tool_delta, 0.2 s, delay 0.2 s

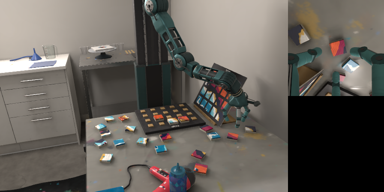R 438 603 1096, 0 100 0, -95 0 -31, 71, tips 0 -43 152, 37 22 152, -38 22 153. Base. Camera 705, -2 37 93, 100 6 0

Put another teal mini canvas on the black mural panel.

R501500532500500500501t500501500i500500500m500500500
